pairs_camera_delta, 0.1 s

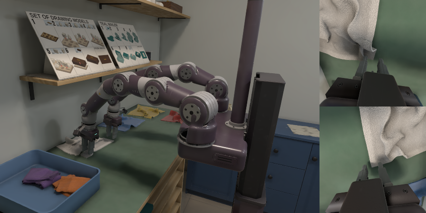R -279 166 1311, -14 93 34, -87 -28 40, 32. L -362 218 1138, -14 93 34, 85 29 -44, 32. Base. Camera 1463, 5 -95 -29

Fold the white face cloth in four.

R: position x=-5 y=+2 z=+0 rotation rx=+0.0 ry=-1.5 rz=+0.0 | L: position x=-2 y=+2 z=+4 rotation rx=+0.3 ry=+0.0 rz=+0.3 | base forward=+0 left=+0 turn_left=+0.0
